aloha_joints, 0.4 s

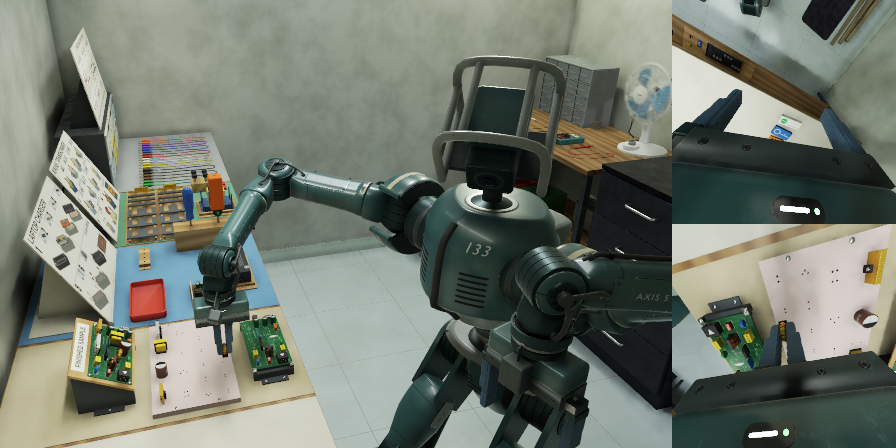R joints 103 55 -115 98 -84 75 -32, 475 -299 72, 1 0 -100, 96 -29 1, 9. L joints -4 120 25 108 125 -97 28, 350 366 316, 0 0 -100, 0 100 0, 110. Torso joints 354. Base. Camera 869 710 865, -51 -75 -43, -83 56 0
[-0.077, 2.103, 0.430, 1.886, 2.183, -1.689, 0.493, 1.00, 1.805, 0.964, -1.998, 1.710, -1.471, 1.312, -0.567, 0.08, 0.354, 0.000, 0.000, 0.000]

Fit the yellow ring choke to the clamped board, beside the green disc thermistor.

[-0.076, 2.106, 0.432, 1.883, 2.186, -1.691, 0.491, 1.00, 1.901, 1.231, -2.062, 2.089, -1.560, 1.359, -0.442, 0.00, 0.353, 0.000, 0.000, 0.000]
